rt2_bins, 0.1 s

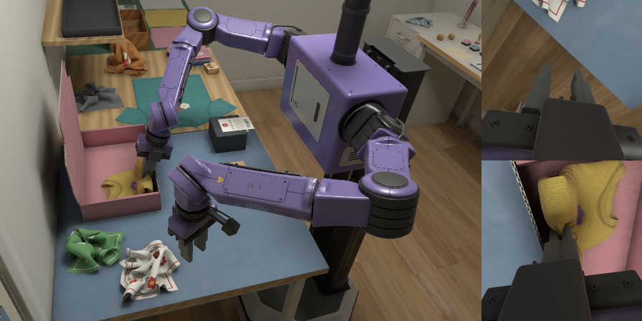R 566 -98 73, 30 0 -95, 95 -2 30, 4. L 512 293 179, 0 -1 -100, -85 -52 0, 30. Base. Camera 631 825 896, -28 -71 -64, -95 31 7

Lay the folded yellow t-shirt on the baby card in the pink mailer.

0 128 128 128 128 128 128 255 128 128 128 128 128 128 174 128 128 128
